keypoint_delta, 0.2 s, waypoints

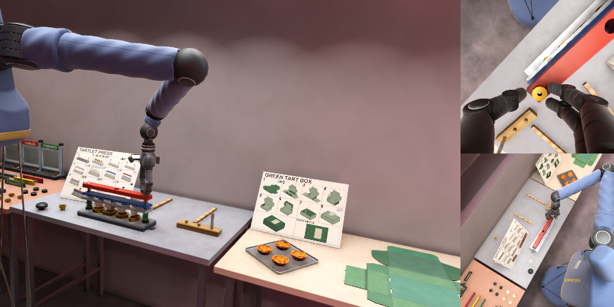R -341 441 1440, 0 100 0, -35 0 94, 35, tips 0 -31 177, 15 28 178, -15 27 178. Base. Camera 1419, 1 17 99, 100 -7 0

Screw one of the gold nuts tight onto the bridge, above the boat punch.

R499499500500500505502499496t500503500i500499501m500500500 B500500500
